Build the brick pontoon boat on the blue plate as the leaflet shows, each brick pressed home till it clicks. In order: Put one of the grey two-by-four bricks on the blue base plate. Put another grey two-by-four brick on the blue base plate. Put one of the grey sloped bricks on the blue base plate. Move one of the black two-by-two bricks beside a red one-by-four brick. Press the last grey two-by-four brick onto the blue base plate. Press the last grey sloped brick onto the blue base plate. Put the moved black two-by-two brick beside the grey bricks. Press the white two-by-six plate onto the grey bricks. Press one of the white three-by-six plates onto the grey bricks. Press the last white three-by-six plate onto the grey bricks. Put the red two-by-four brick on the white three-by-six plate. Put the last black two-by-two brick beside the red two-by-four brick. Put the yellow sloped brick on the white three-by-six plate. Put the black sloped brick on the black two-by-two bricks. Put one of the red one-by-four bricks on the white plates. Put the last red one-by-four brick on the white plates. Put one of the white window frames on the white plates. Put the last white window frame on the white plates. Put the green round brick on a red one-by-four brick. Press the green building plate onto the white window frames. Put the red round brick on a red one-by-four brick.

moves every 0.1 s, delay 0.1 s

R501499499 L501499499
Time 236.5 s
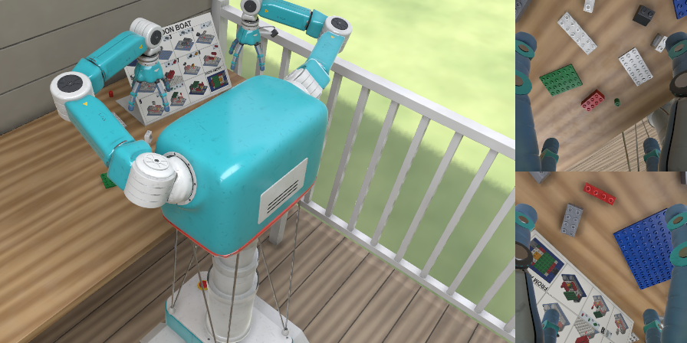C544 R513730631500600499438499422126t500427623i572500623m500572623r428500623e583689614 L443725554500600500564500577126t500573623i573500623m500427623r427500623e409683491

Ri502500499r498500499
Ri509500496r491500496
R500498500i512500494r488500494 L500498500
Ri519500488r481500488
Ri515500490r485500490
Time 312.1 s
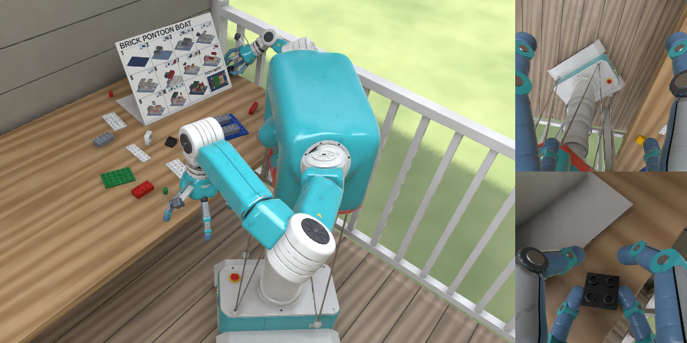C544 R499774690423564499544554572043t500472623i528500623m500528623r471500623e589748639 L491711432500600500406500467126t500573623i573500623m500427623r427500623e539671379

R529499475499492500500r513500496e522500480
R527499475499490501500m500487496
R523499474499487502500
R517499475499484503500m500487495
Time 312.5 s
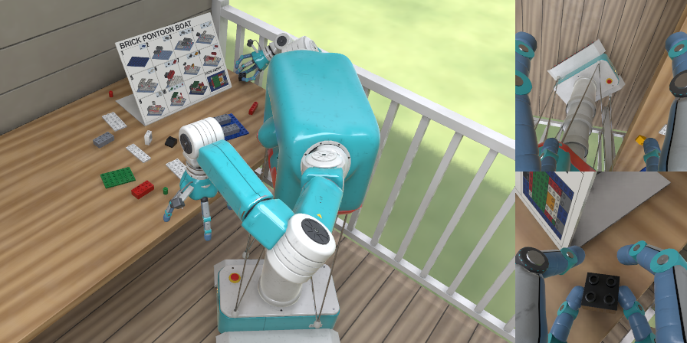C544 R511774679424564490536554576043t500472623i528500623m500528623r471500623e599748630 L491711432500600500406500467126t500573623i573500623m500427623r427500623e539671379

R510499477499482503500
R505499478499482503500
R503499478498482504500r513500496
R501499479498481504500
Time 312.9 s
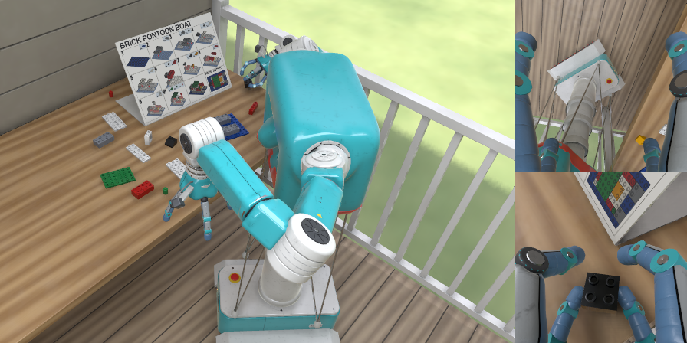C544 R517773667427560468510556582043t500472623i528500623m500528623r471500623e602746628 L491711432500600500406500467126t500573623i573500623m500427623r427500623e539671379

R500499481498481503500
R499500482498482502500r514500496
R498500481497482502500
R497499481497482502500
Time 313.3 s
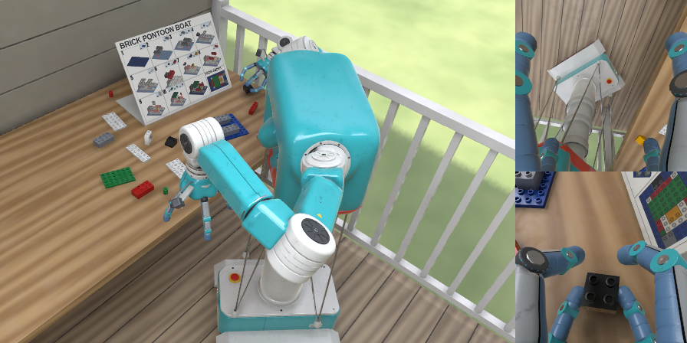C544 R517773659434556449487558580043t500472623i528500623m500528623r471500623e600746631 L491711432500600500406500467126t500573623i573500623m500427623r427500623e539671379

R496499482498482502500r514500495
R495500484498483502500
R495500487498485501500m500486495
R496499490498488501500
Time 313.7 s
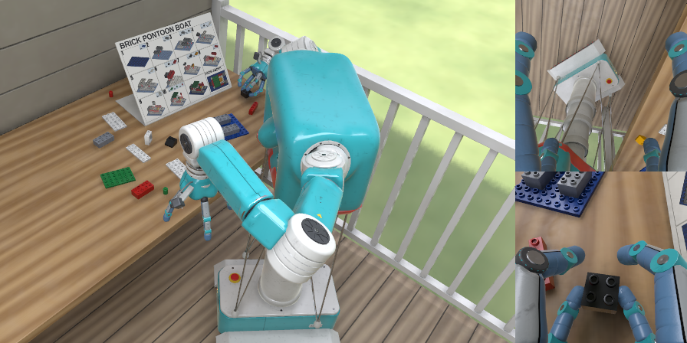C544 R516774650449552432465560572043t500472623i528500623m500528623r472500623e595746636 L491711432500600500406500467126t500573623i573500623m500427623r427500623e539671379

R497499493499491501500
R498500495r514500495e496497505
R499499498
R500499500500500500500
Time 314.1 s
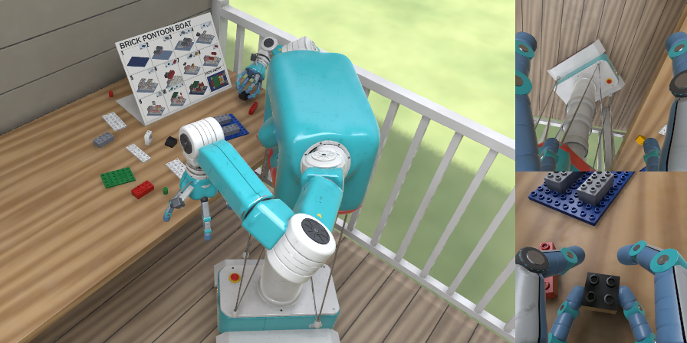C544 R514774647458550424455561565043t500472623i528500623m500528623r472500623e591746639 L491711432500600500406500467126t500573623i573500623m500427623r427500623e539671379

hold
hold
hold
R501503500
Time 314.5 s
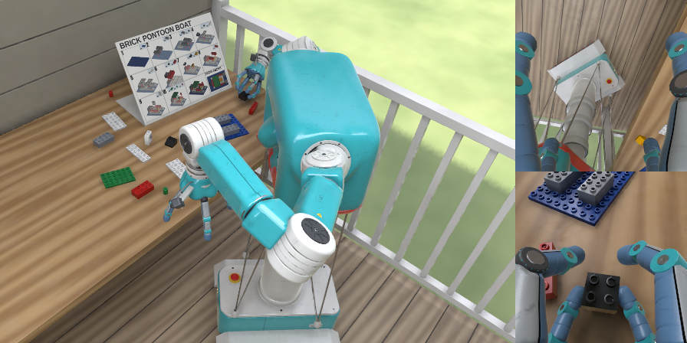C544 R514774647458550424455561565043t500472623i528500623m500528623r472500623e591746640 L491711432500600500406500467126t500573623i573500623m500427623r427500623e539671379

R500506500m500485494
R500507500
R500506500
R501503500
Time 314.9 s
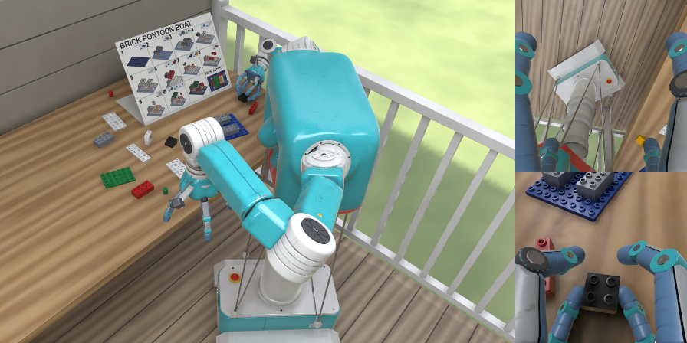C544 R514777647458550424455561565043t500472623i528500623m500528623r472500623e591746639 L491711432500600500406500467126t500573623i573500623m500427623r427500623e539671379

R500501500t500496500i504500500m500489495r510500496
Rt500490500i510500500m500496497r503500497
Rm500498497r501500497
Rm500499498r500500498
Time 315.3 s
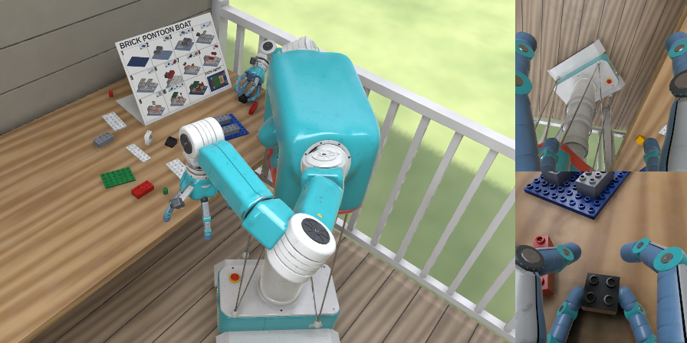C544 R514777647458550424455561565050t500466623i533500623m500529622r471500622e591747639 L491711432500600500406500467126t500573623i573500623m500427623r427500623e539671379

Rm500501499r499500499
Rm500502500r498500500
Rm500503500r497500500
R501499500m500504501r496500501
Rm500505501r495500501
Rm500505502r495500502
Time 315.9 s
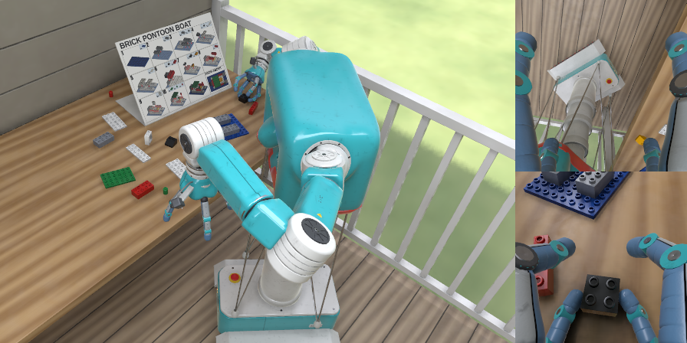C544 R514777647458550424455561565057t500462623i538500623m500532621r467500621e591747639 L491711432500600500406500467126t500573623i573500623m500427623r427500623e539671379

R500498500
hold
R500498500
hold
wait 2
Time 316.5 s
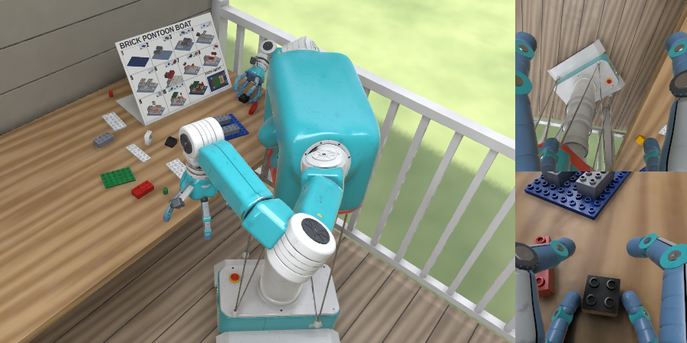C544 R514777647458550424455561565062t500462623i538500623m500537623r463500623e591747639 L491711432500600500406500467126t500573623i573500623m500427623r427500623e539671379

R500488499
R499475498502500499500
R495465493505501497500
R489462486507502496500
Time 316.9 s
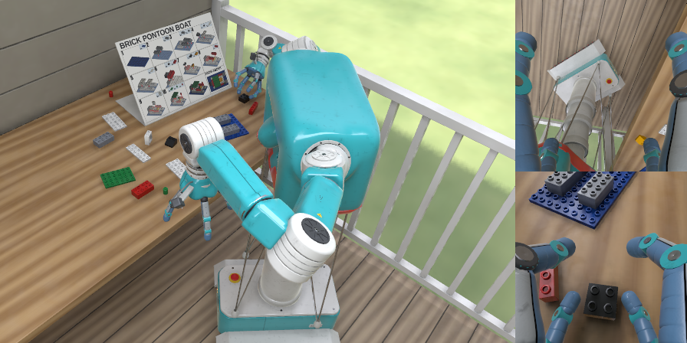C544 R514770646458552426456560567062t500462623i538500623m500537623r462500623e592745640 L491711432500600500406500467126t500573623i573500623m500427623r427500623e539671379

R479468475510506494500
R471478465512510492500
R467484460513512491500
R465488459513513491500
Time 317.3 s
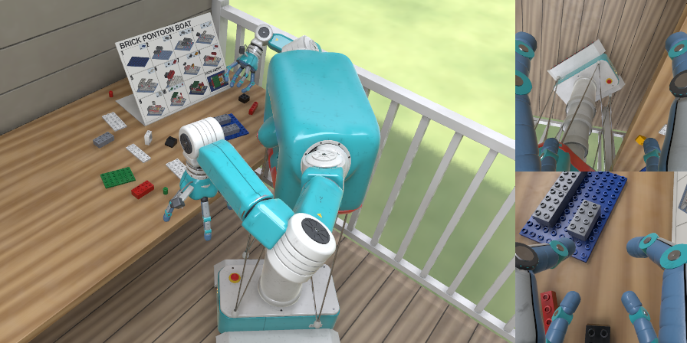C544 R504759634458568440470552580062t500462623i538500623m500537623r462500623e594739643 L491711432500600500406500467126t500573623i573500623m500427623r427500623e539671379

R464490459512514490500e466495525
R464490458511515489500
R464487459511516488500
R466484461511517488500
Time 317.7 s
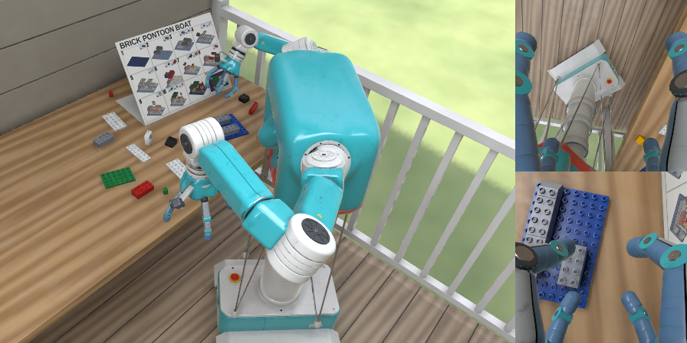C544 R488755616460584462495539592062t500462623i538500623m500537623r462500623e579736654 L491711432500600500406500467126t500573623i573500623m500427623r427500623e539671379

R472479469509517489500
R479474476507516489500e423448516
R485471480505514490500e437434510
R490469484504513492500e450441501
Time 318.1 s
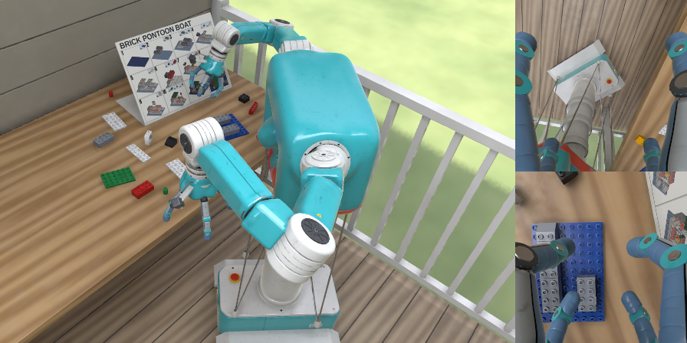C544 R477747604470594483522524594062t500462623i538500623m500537623r462500623e542719666 L491711432500600500406500467126t500573623i573500623m500427623r427500623e539671379

R493469485503512493500e459456495
R495468486502511493500e463471491
R497462487502511492500
R499458486502511492500
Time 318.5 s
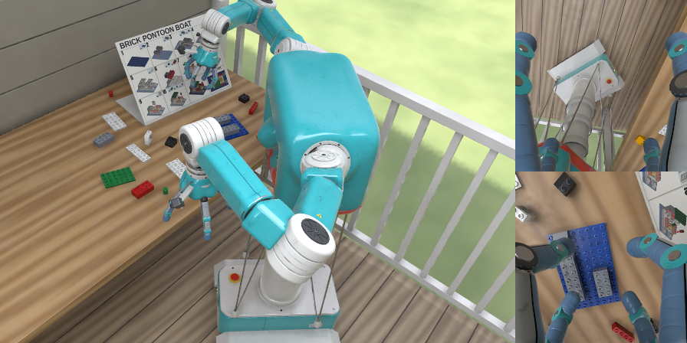C544 R475734598479597493541516590062t500462623i538500623m500537623r462500623e523698664 L491711432500600500406500467126t500573623i573500623m500427623r427500623e539671379

R500461487501510493500e466484485
R501467491501508495500e481476489 L500499500e500499500
R502479496501505497500e492481494 Le499501500
R501491498500502499500
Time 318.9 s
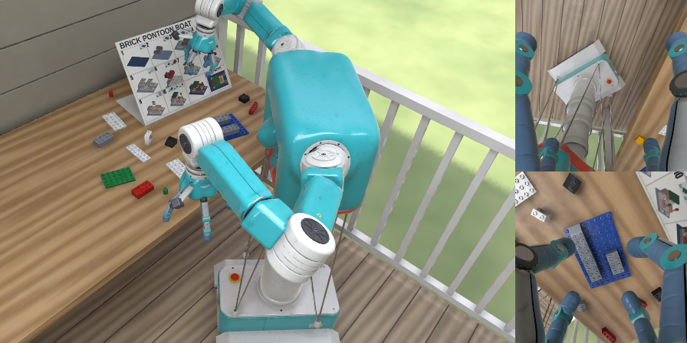C544 R475719594487599498554509583062t500462623i538500623m500537623r462500623e509691658 L491711432500600500406500467126t500573623i573500623m500427623r427500623e539670379

hold
hold
hold
B501500497
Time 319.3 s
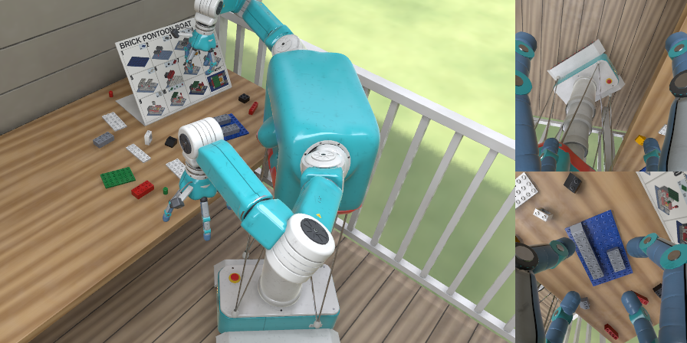C544 R475718594488599498555509583062t500462623i538500623m500537623r462500623e508689657 L491711432500600500406500467126t500573623i573500623m500427623r427500623e539671379

B500500493
B499500486
B498500480
B498499474
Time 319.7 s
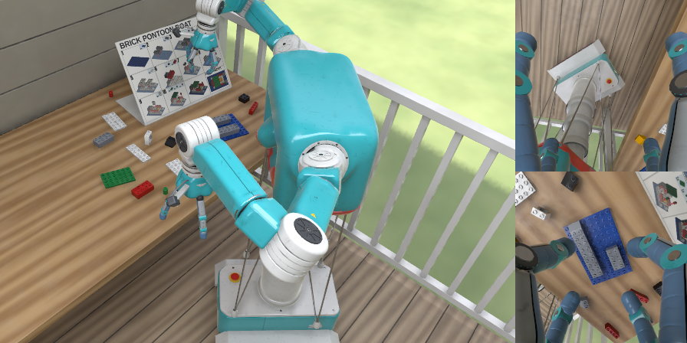C544 R478718596488599498558509581062t500462623i538500623m500537623r462500623e513689659 L488711434500600500405500470126t500573623i573500623m500427623r427500623e534671379

R501499501 B497498468
B496498462
B496497456
B496495451
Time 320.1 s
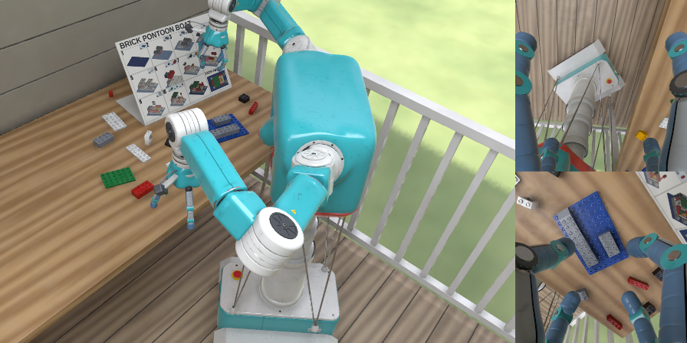C544 R486718603488599499565509576062t500462623i538500623m500537623r462500623e525689662 L482711440500600500402500479126t500573623i573500623m500427623r427500623e525671381

L499499501 B495494446
B494493439
B494492433
R501499501 L500499501 B493490429
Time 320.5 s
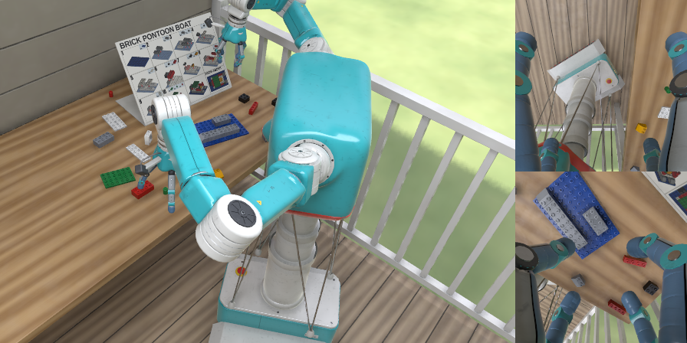C544 R501718612488599501575509565062t500462623i538500623m500537623r462500623e547689665 L472711452500600500400500494126t500573623i573500623m500427623r427500623e507671387

B492489425
B491487419
B491485416
B490483412
